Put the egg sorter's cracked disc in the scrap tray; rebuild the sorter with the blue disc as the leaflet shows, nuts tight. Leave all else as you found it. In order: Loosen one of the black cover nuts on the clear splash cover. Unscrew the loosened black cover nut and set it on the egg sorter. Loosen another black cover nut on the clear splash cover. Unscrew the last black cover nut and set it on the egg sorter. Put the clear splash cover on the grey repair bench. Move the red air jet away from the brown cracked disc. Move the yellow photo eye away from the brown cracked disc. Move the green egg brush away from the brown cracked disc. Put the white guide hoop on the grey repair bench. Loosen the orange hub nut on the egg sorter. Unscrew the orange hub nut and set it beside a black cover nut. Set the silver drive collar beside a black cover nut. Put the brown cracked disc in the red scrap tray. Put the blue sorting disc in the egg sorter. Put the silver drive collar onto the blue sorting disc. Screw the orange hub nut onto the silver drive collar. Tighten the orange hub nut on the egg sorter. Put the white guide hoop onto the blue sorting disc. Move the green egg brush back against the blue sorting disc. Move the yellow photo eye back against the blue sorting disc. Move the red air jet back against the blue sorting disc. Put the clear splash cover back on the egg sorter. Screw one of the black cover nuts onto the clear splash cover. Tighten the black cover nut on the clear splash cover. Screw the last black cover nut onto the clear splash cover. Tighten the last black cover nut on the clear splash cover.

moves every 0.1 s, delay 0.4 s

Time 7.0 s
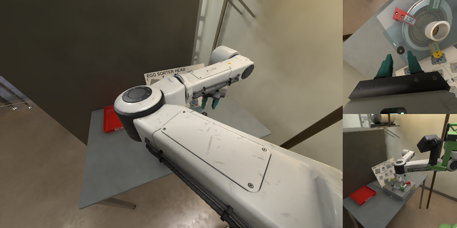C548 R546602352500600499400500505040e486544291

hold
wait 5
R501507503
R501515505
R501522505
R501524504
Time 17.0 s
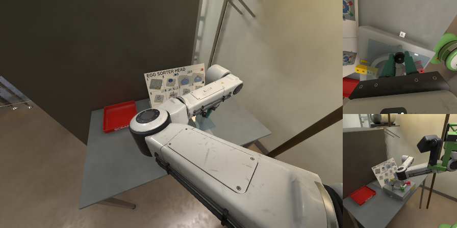C548 R547619354500600500582500443026e490560290

R501500500500438500500
R501500500500438500500
R501500500500437500500
R501500500500441500513
R501500500500463499500
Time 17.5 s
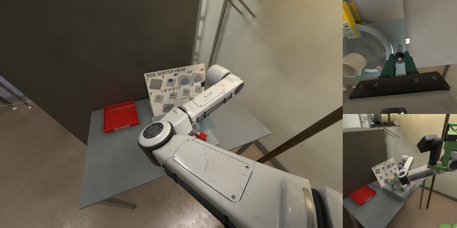C548 R547619354500600500588500548026e494571287

R501500500500486499500
R501500500500497500500
hold
hold
hold
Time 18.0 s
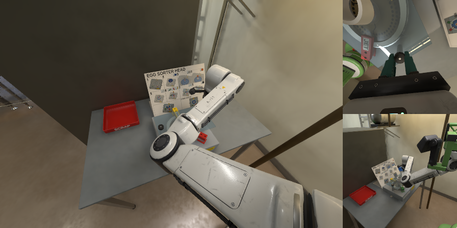C548 R547619354500600500508500600026e500581285

hold
R500499500500524500500e487481503
R499500500500548500500
R498499500500558500500
R500500500500558499500
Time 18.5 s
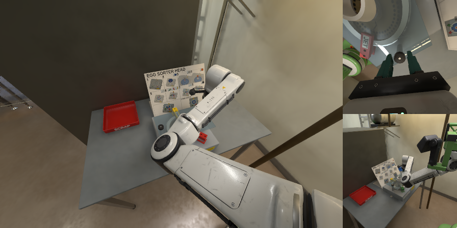C548 R547619354500600500506500600039e500581285

R500499500500558499500
R500500499500559500500
R500499500500559500500
R500499500500559500500
R500499500500559500500e495484503
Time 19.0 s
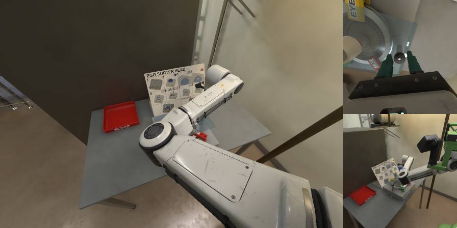C548 R547619354500600500580500560039e494571287

R500500499500559499500
R500500500500558499500
R500499500500558500500
R500499500500559500500
R500499500500559500500e498487503
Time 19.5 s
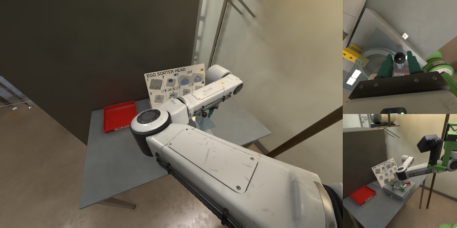C548 R547619354500600500591500458039e490560290

R500500500500558499500
R500500500500558499500
R500499500500559500500
R500499500501559500500
R500499500500559500500e499489502
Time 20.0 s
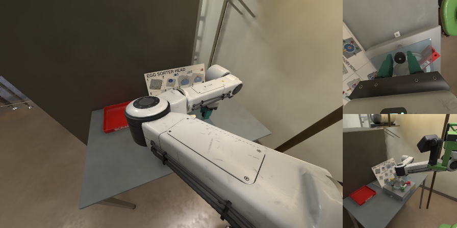C548 R547619354500600500507500400039e488551292

R500500499500559500500
R501500500500559500500
R500500500500555500460
R500499500500535500500
hold
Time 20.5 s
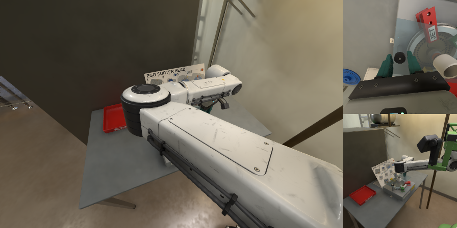C548 R547619354500600500416500446039e488544294

R500500500500502500500
R500500500
hold
hold
hold
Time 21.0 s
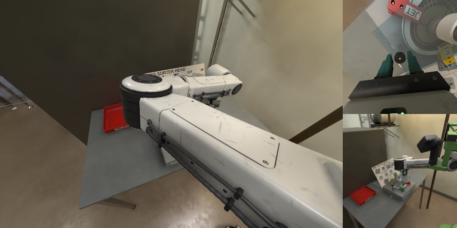C548 R547619354500600500400500506036e488539295

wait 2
R500499500500475500500
R500499500500450500500e499511497
R500499500500439500500
R500499500500439500500
R501499500500439500500e500514496
